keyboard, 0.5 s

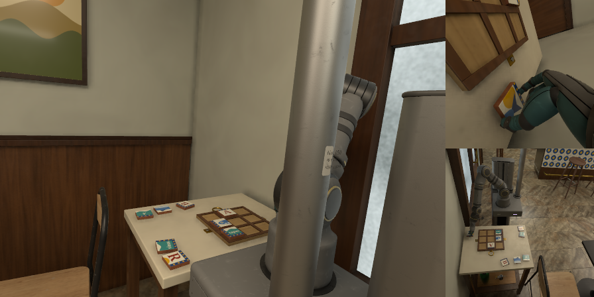R 265 386 888, 35 91 21, -52 0 85, 33, tips 13 8 105, 13 71 106, 5 37 58. Base. Camera 405, 1 15 99, 100 -8 0

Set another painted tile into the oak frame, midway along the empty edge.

> a15 r29 e10 x15 middle 0 1 -4
